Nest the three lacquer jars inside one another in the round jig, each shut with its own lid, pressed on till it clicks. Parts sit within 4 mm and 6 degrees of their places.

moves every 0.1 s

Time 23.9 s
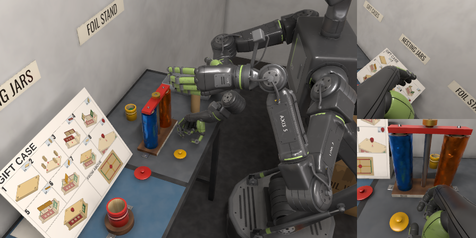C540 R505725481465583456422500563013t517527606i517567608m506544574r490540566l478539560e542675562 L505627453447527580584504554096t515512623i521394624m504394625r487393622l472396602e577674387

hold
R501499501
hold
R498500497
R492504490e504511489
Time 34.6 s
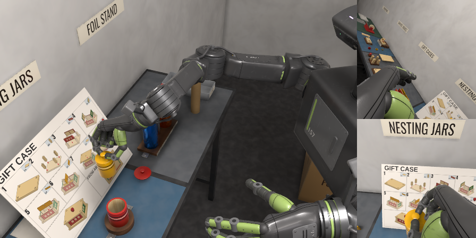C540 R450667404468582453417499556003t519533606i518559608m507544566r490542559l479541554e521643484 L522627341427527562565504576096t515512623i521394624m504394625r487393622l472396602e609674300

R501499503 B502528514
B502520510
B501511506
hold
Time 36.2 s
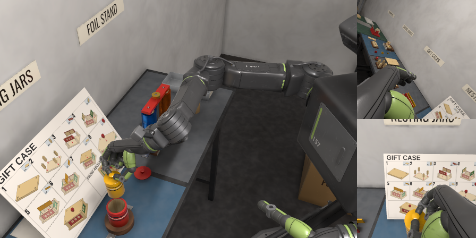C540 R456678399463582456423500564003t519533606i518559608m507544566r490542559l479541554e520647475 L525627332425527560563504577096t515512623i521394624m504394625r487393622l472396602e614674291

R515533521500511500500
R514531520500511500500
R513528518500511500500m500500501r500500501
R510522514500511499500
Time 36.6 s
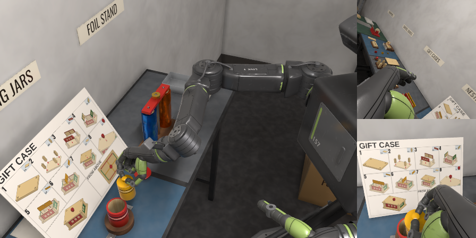C540 R461691407456582463435500576003t519533606i518559608m507544567r490542560l479541554e520653479 L525627332425527560563504577096t515512623i521394624m504394625r487393622l472396602e614674291

R508517511500509499500
R506510507500506500500
R504506505500504500500
R502502503
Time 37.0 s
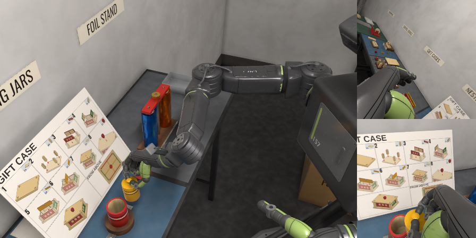C540 R463696410454582467442500581003t519533606i518559608m507544567r490542560l479541554e520656479 L525627332425527560563504577096t515512623i521394624m504394625r487393622l472396602e614674291

R501500502500501500500
hold
hold
hold
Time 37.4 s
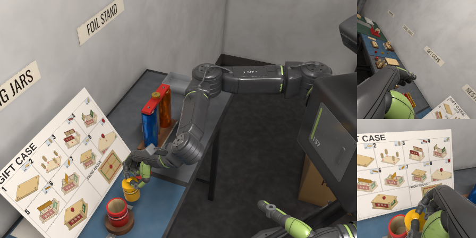C540 R463696410453582467442500582003t519533606i518559608m507544567r490542560l479541554e520656479 L525627332425527560563504577096t515512623i521394624m504394625r487393622l472396602e614674291

R490500495
R480502489500500501500
R477504488500500502500
R480505490i501496498
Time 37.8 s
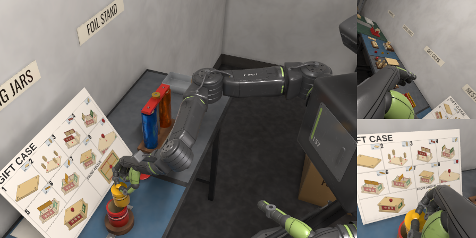C540 R455698406452582467442499582003t519533606i518559608m507544567r490542560l479541554e520657473 L525628331425527560563504577096t515512623i521394624m504394625r487393622l472396602e614674291

R488505494t500502499i501495497m500500499r500500499
R496504498r500500498l500500499
R500504501m500500498
R500505502499500501500t500501500i500497499m500500499
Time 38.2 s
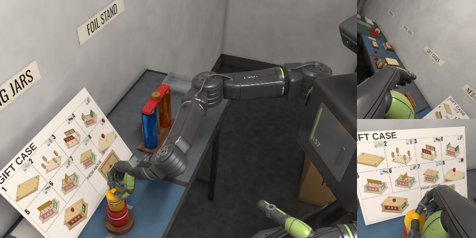C540 R452700404452581467442499581003t519533606i518558607m507544566r490542559l478541553e520658470 L525627332425527560563504577096t515512623i521394624m504394625r487393622l472396602e614674291

R500506502m500500501
R501506501r500500501l500500501
R501503501t500501499
hold
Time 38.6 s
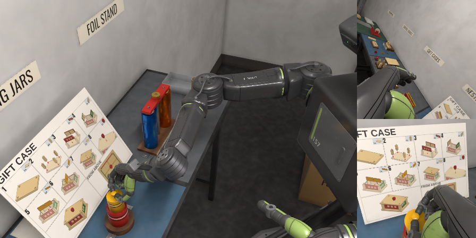C540 R452703404452581467442499581003t519533607i518558608m507544567r490542559l478541554e520659470 L525627332425527560563504577096t515512623i521394624m504394625r487393622l472396602e614674291

hold
R501505501
R501511501
R501517501
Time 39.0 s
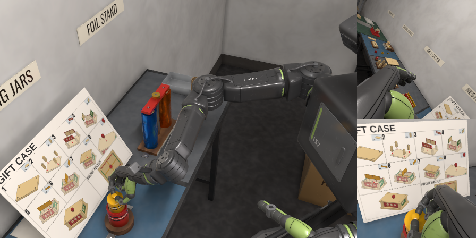C540 R452706404452581466442499581003t519533607i518558608m507544567r490542560l478541554e520661470 L525627332425527560563504577096t515512623i521394624m504394625r487393622l472396602e614674291

R501519502
R501518501
R501514501500500500500
R501509501
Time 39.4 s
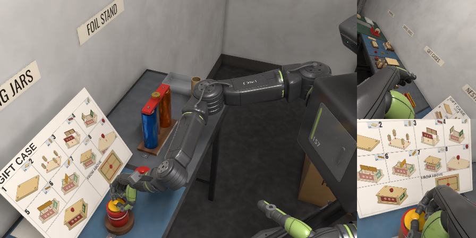C540 R452714404452581467442499582003t519533607i518558608m507544567r490542560l478541554e521665469 L525627332425527560563504577096t515512623i521394624m504394625r487393622l472396602e614674291

R500505501i500498499
R501503501i500499500
R501501501t500499500i500501500
R501500501t500497501i500502500
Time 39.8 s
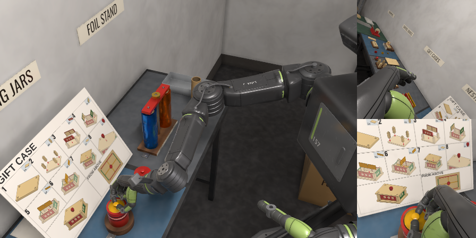C540 R452715404452581467442499581004t519533606i518559608m507544567r490542560l478541554e521666469 L525627332425527560563504577096t515512623i521394624m504394625r487393622l472396602e614674291

Rt500497500
hold
Ri500501500
R501497502
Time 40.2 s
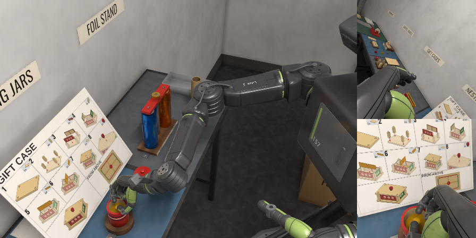C540 R452715404452581467442499581007t519530606i518561608m507544567r490542560l478541554e521666469 L525627332425527560563504577096t515512623i521394624m504394625r487393622l472396602e614674291

R502490504500501500500
R504482508500502500500t500501500i500501500m500500502r500500502l500500501
R509486519500504500500t499501500m500499504l501498503
R515494532500505499500t499497500i499506500m500499505l501499504
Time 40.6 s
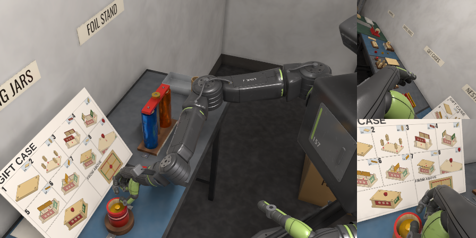C540 R454710408451581468445499583007t518531607i518562608m507544569r490542561l478540555e520663473 L525627331425527560563504577096t515512623i521394624m504394625r487393622l472396602e614674291

R519504540500505499500m500500505r500500502l501499503
R521509544500505499500l500500502
R522513545500505499500r499500502l500500502
R521513545500506500500r499500502e509510538
